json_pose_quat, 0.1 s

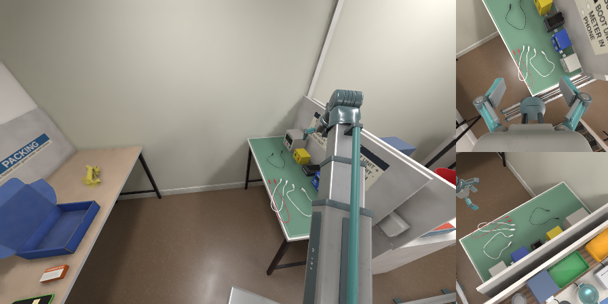R 688 -22 491, 41 -2 -91, -1 -100 1, 96. Base. Camera 37 195 877, 74 23 -63, 29 -96 0
{"arm": {"position": [0.688, -0.022, 0.491], "rotation": [0.008, 0.977, -0.002, 0.212], "gripper": 0.096}, "base": [0.000, 0.000, 0.000]}

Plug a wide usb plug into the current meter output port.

{"arm": {"position": [0.708, -0.022, 0.438], "rotation": [0.015, 0.977, -0.049, 0.206], "gripper": 0.056}}
